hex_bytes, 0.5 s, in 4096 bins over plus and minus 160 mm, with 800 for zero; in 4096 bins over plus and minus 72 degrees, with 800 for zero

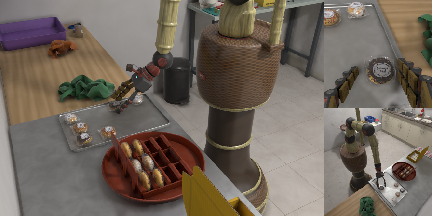R -195 746 1234, -70 72 -3, -20 -16 97, 79. Base. Camera 778, -1 53 85, 100 1 0

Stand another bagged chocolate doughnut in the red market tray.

7F980480A800800800A87800800800
